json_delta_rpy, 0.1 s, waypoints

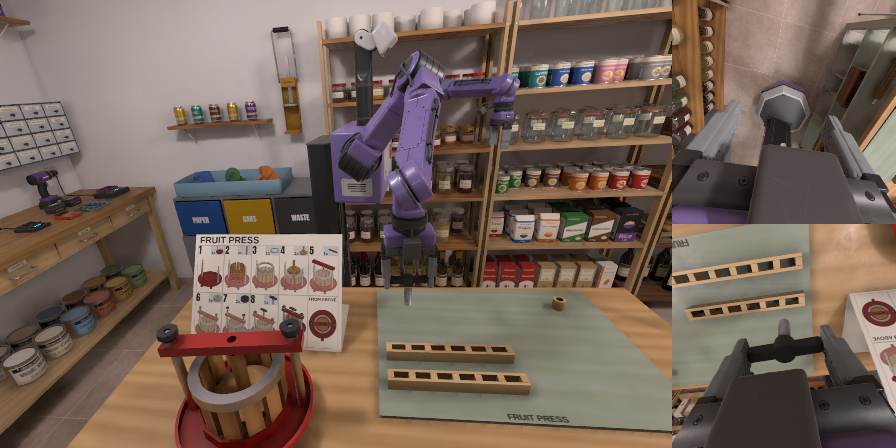R 244 -600 238, 1 1 -100, -98 -21 -1, 79. L 541 216 370, 1 0 -100, 22 -98 1, 94. Base. Camera 271 -1178 625, -27 88 -40, 96 26 -7

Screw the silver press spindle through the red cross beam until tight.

{"right": {"position": {"x": -70.5, "y": -48.1, "z": 21.2}, "rotation": {"roll": -0.7, "pitch": 0.7, "yaw": -2.9}, "grip": 0.74}, "left": {"position": {"x": -0.4, "y": 0.0, "z": 0.4}, "rotation": {"roll": 0.2, "pitch": 0.5, "yaw": 0.2}}, "base": {"forward": 0.2, "left": 0.0, "turn_left": 0.0}}
